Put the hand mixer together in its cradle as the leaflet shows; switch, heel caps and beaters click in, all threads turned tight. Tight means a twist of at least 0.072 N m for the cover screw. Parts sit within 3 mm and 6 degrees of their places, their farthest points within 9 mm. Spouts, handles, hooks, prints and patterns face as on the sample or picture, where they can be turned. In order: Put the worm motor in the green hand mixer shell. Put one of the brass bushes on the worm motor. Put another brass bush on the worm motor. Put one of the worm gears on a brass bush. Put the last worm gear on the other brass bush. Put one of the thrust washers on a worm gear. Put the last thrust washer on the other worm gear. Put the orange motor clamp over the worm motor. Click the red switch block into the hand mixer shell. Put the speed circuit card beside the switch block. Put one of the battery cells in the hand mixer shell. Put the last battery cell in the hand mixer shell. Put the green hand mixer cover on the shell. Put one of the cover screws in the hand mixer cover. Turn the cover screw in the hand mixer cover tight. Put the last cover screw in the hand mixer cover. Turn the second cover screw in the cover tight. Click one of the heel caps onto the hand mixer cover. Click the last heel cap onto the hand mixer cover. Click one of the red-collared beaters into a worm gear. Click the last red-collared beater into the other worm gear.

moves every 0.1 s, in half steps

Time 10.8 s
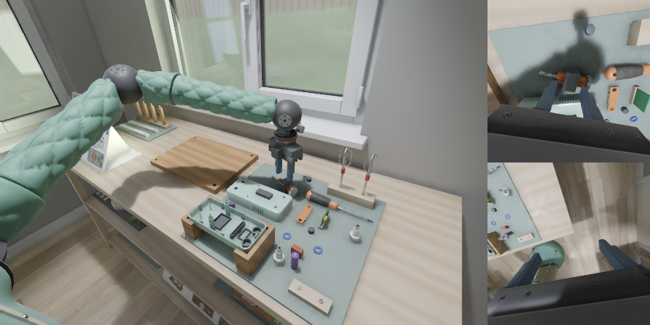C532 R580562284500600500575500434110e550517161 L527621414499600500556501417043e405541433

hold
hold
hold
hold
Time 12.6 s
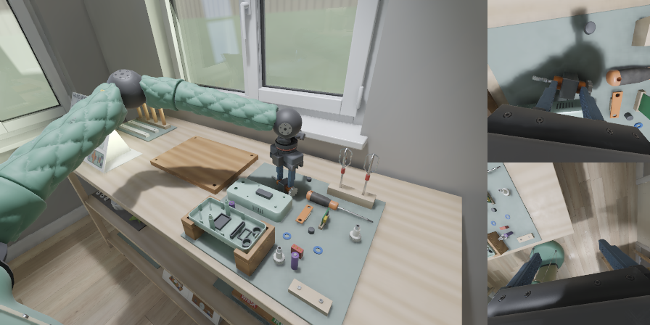C532 R580562284500600500575500434110e550517161 L528627414500600500556500417043e406545434

hold
hold
L497498501500500500460
L497498501500500500460
L497498501500500500460
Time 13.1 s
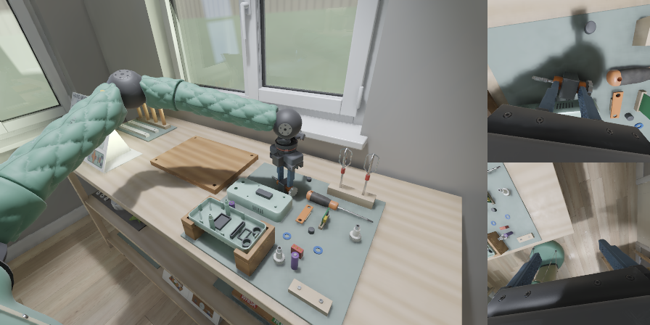C532 R580562284500600500575500434110e550517161 L528628413500600500556500417030e406545434

L498496499500500500463
hold
hold
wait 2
L498484499e509496496
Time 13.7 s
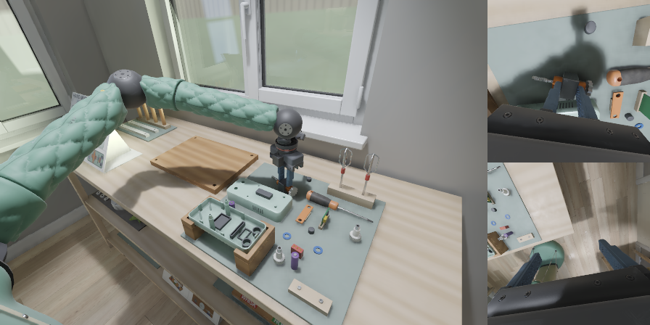C532 R580562284500600500575500434110e550517161 L528628413500600500556500417030e406545434

L496470498
L495446497499496497500
L488428492500494500500
L476412481500492500500e487462491
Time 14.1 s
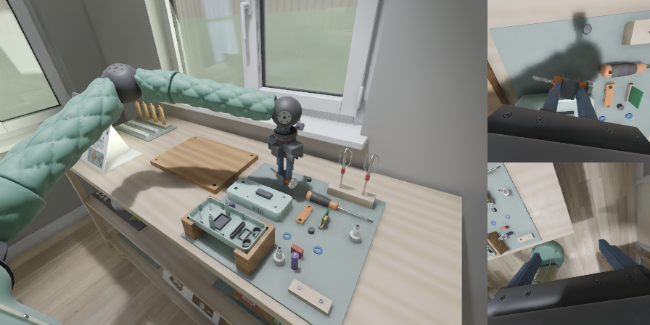C532 R580562284500600500575500434110e550517161 L527616412500600500558500419029e404540433

L461412467500490500500e476454490
L444430451500488500500e464460495
L432450440500486500500e461470498
L426464433500486500500e458472499
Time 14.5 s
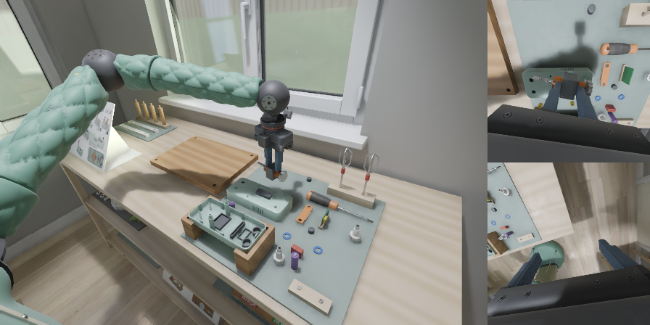C532 R580562284500600500575500434110e550517161 L515603402501600501565500424029e395530432

L423468431498486499500e456474498
L424470430498486499500e459476497
L424472432498486499500e462478496
L422470429500486500500e462478496
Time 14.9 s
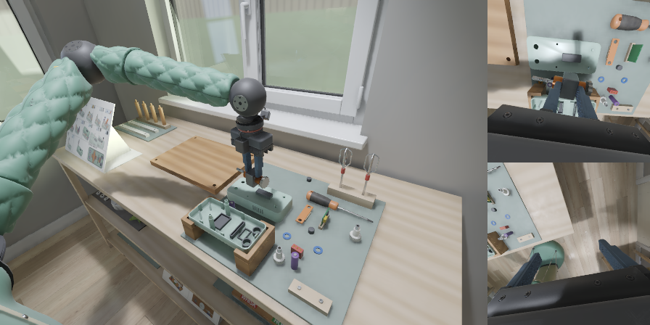C532 R580562284500600500575500434110e550517161 L502598389501600500572499430029e383523431

L422470429499486502500e462476494
L423472431499486502500e464474491
L423474431500488500500e464476491
L427484436500490500500e470482494
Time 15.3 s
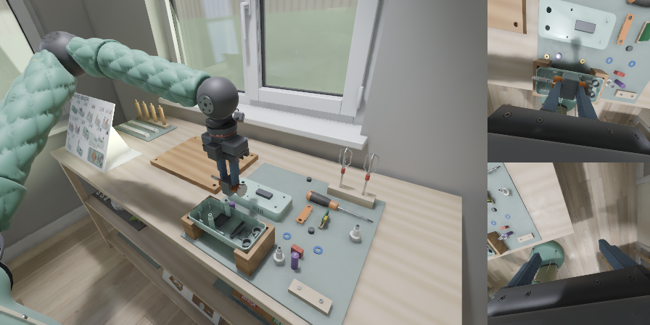C532 R580562284500600500575500434110e550517161 L484593373501600501579500438029e374517429

L433498441498492499500e476488494
L460522464
L483538485
L496538500499498502500
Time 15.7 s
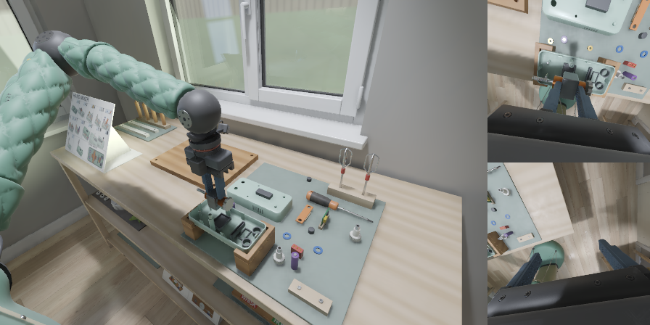C532 R580562283500600500575500434110e550517161 L477597366502600500580499440029e370517429

L497524501
L496510498
hold
hold
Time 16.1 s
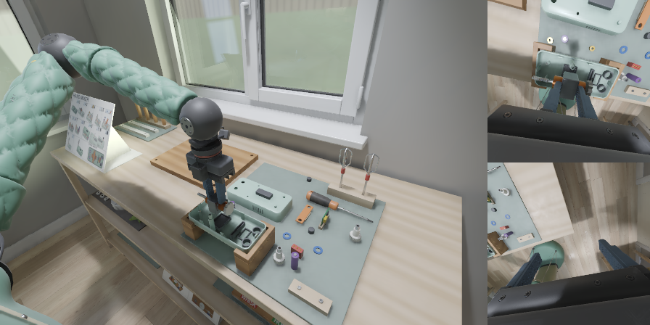C532 R580562284500600500575500434110e550517161 L477601366501600500581499441029e371518430

hold
hold
hold
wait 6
L498498499
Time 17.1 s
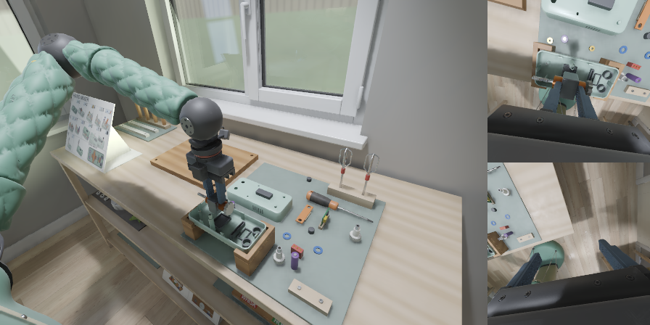C532 R580562284500600500575500434110e550517161 L477601366501600500581499441029e371518430

L500500500501502503500
L499502502
L499504502
L497506501
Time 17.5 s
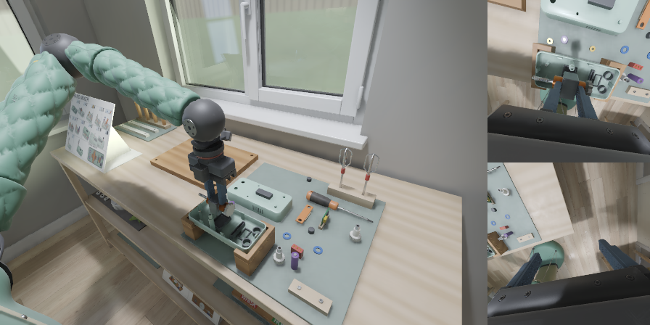C532 R580562284500600500575500434110e550517161 L478602367499600500580501440029e373519430

L496506498
L496506498
L498508499
L497508501
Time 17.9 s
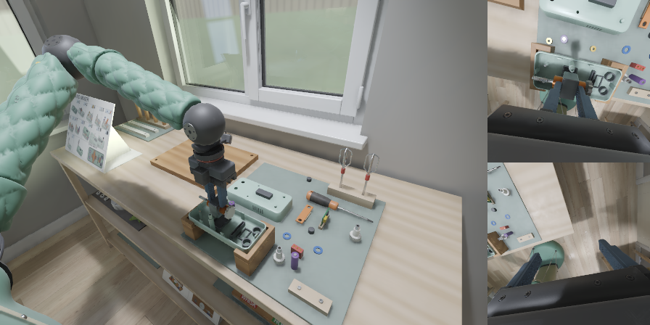C532 R580562284500600500575500434110e550517161 L478604366500600500580501440029e373520430

L497508501
L497508501
L496508500e511504501
L496506498e511502501
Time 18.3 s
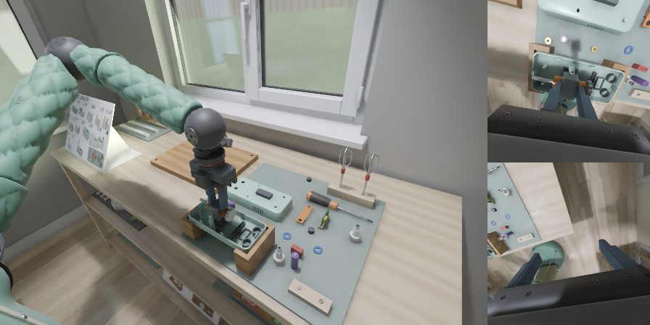C532 R580562284500600500575500434110e550517161 L478607367499600500580501440029e374520431

L498506499e511506501
L498508499e510510503
L497508501e510510503
L497506501e510508503
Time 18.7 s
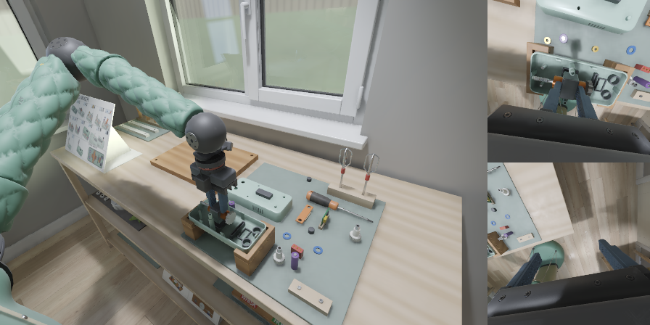C532 R580562284500600500575500434110e550517161 L478609367499600500580501440029e375521431

L497506501e512508504
L498508499e512508504
L498508499
L496508500
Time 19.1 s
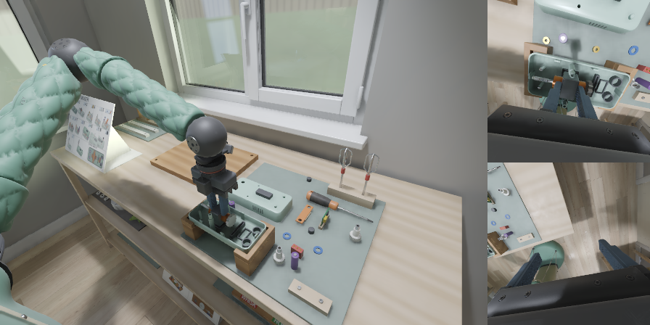C532 R580562284500600500575500434110e550517161 L478612367500600500580501440029e376522431

L496506500
L497506501
hold
L498498499
hold
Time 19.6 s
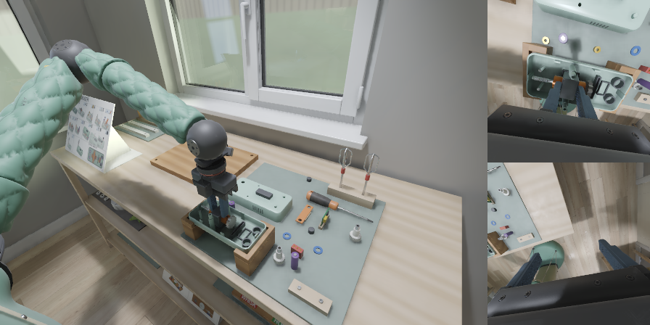C532 R580562284500600500575500434110e550517161 L478613367500600500580501440029e376523432

hold
L498500499500500500510
L498500499500500500507
hold
hold
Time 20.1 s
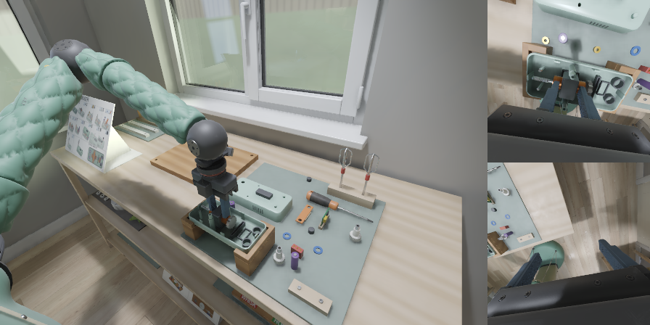C532 R580562284500600500575500434110e550517161 L478613367499600501580501440036e376523432

L496500500
hold
hold
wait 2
L496490500
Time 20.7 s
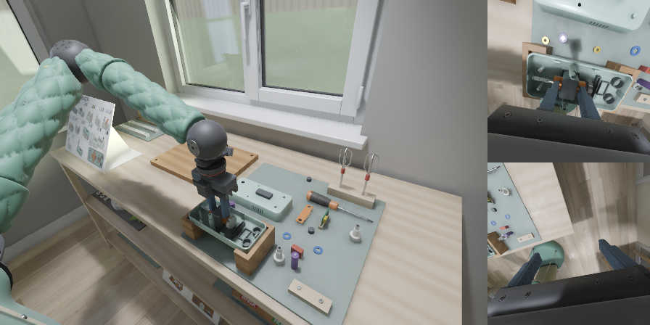C532 R580562284500600500575500434110e550517161 L478613367500600500580500440037e376523432

L498476499
L500454500
L507442504e498480490
L537452515e522486491
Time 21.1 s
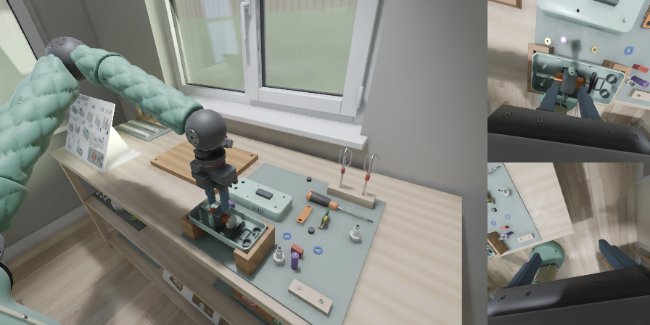C532 R580562284500600500575500434110e550517161 L478606367500600500580501440036e374520430

L570478525e555500494
L586510530498500499500e572516499
L581532530
L558552523
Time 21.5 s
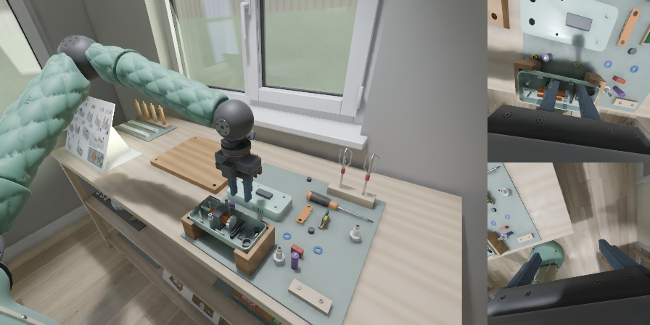C532 R580562284500600500575500434110e550517161 L495606373499600500580500440036e386521430

L534564513
L513560505e538532506
L504550502e527524505
L500534500
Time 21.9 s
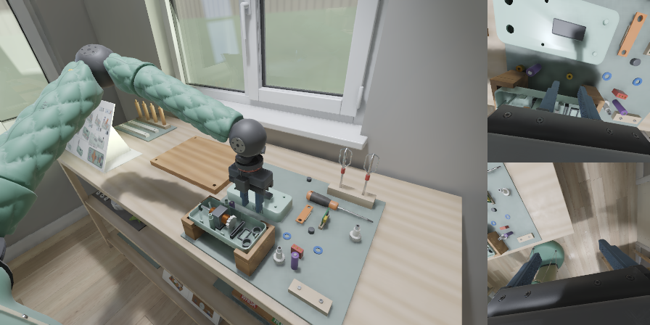C532 R580562284500600500575500434110e550517161 L500619375500600500580500440036e393527431

L500520500
L497508501
L496502500
hold
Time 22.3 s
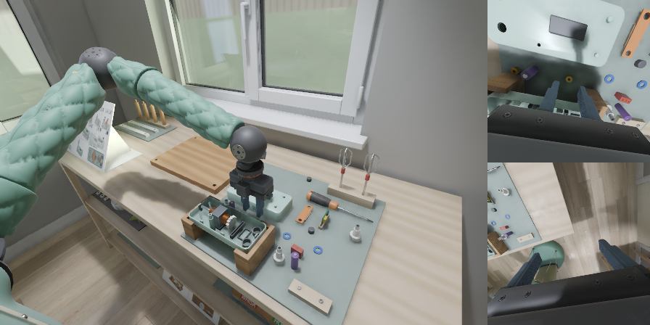C532 R580562284500600500575500434110e550517161 L500622374500600500580500440036e394528431

hold
hold
L498506499500500500493
L498516499
L498532499
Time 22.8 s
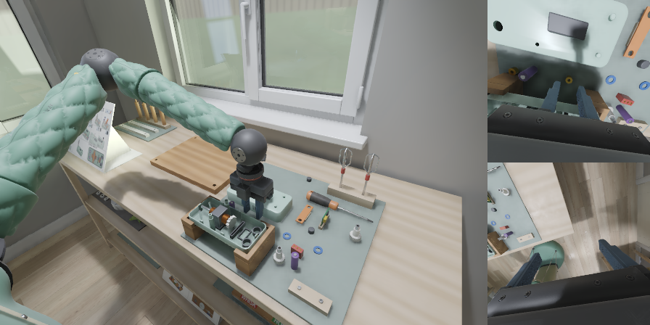C532 R580562284500600500575500434110e550517161 L500625374500600500580500440029e394529432

L498544499
L496546498e523524503
L498536499
L498524499
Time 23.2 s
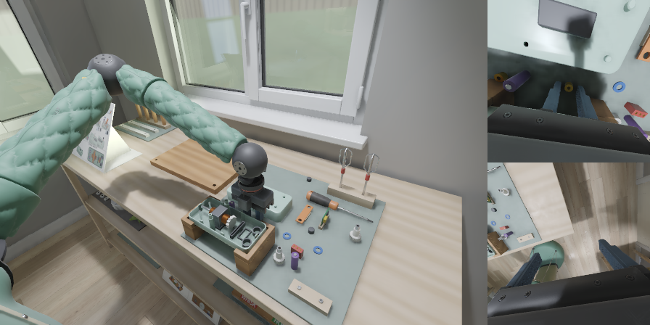C532 R580562284500600500575500434110e550517161 L500634374500600500580500440029e397533433

L498516499
hold
L497500501
hold
hold
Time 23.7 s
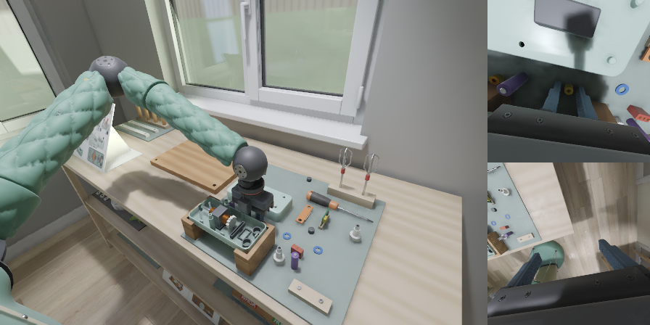C532 R580562284500600500575500434110e550517161 L500636374500600500580500440029e398535433

L496498498500498500471
hold
hold
L497496501
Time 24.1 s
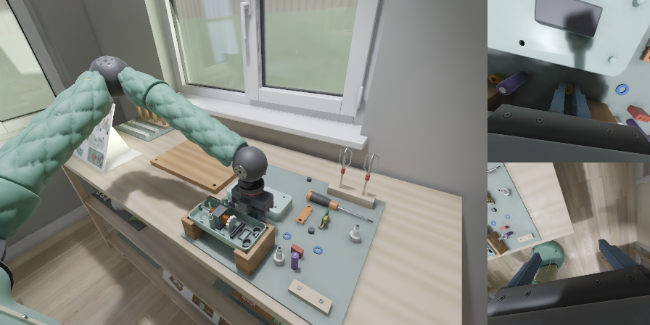C532 R580562284500600500575500434110e550517161 L500636374500600500581500441014e398535433

hold
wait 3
L498486499
L498472499
L497448501
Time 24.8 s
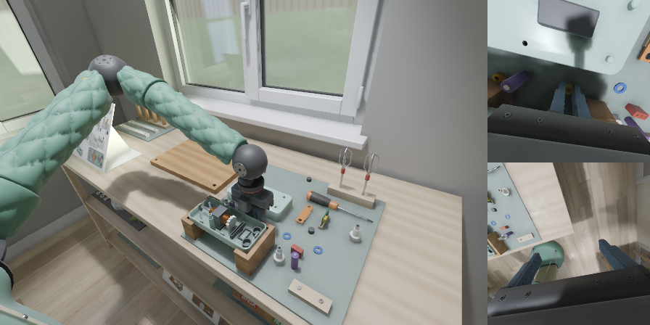C532 R580562284500600500575500434110e550517161 L500634374500600500581500441014e397533433

L493430501e486472493
L486412502e476462490
L479402503e467462490
L463402506500502500500e451468495
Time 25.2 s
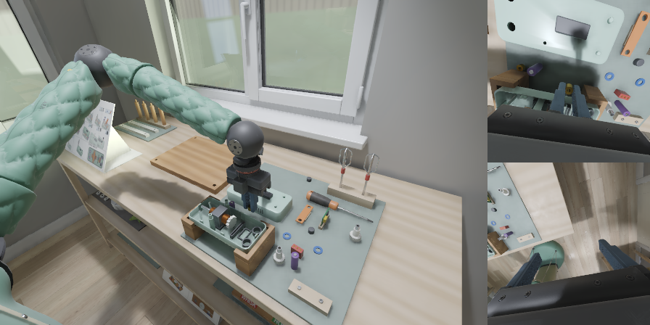C532 R580562284500600500575500434110e550517161 L498619375500600500581500441014e390525431

L444416508e437476500
L422442512e423488506
L408468514e414500510
L403492514e412512514
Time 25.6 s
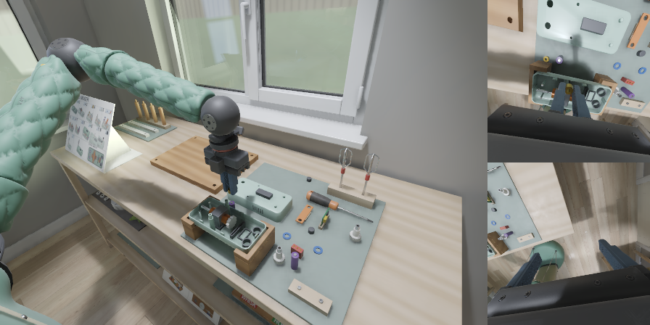C532 R580562284500600500575500434110e550517161 L483603377500600500580500440014e372521432

L413510512e424520513
L436528510e452526511
L461536507e478524511
L483532503e500518509
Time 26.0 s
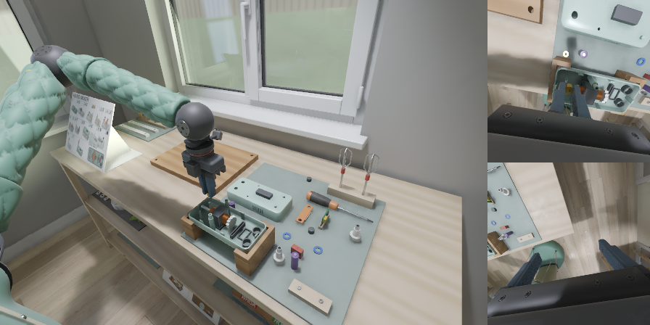C532 R580562284500600500575500434110e550517161 L470608379500600500580500440014e359525434

L496520500
L496512498
hold
hold
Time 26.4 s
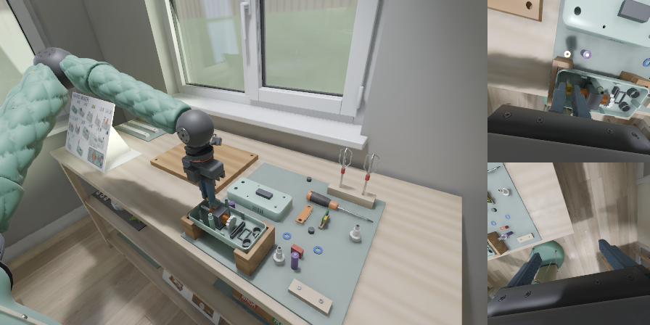C532 R580562284500600500575500434110e550517161 L469612379500600500580500440014e359527434

L497498501
hold
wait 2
L498500499
L496504498
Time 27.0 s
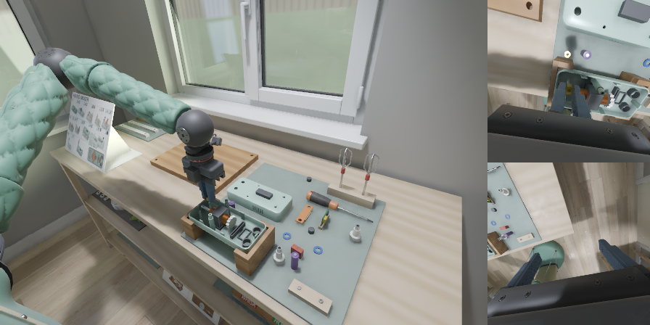C532 R580562284500600500575500434110e550517161 L469612379500600500580500440014e360527434

L496508500
L496508500
L497508501
L498508499
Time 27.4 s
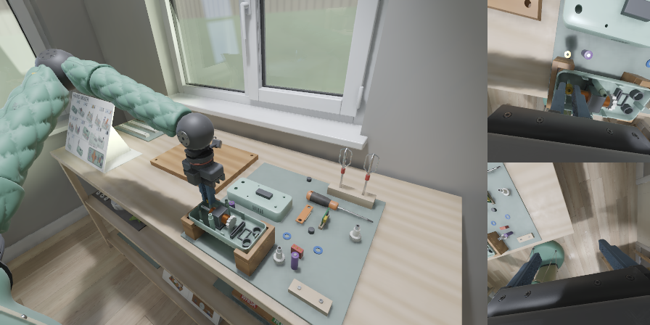C532 R580562284500600500575500434110e550517161 L469614379500600500580500440014e360528435

L498508499
L498508499
L498510499
L497512501
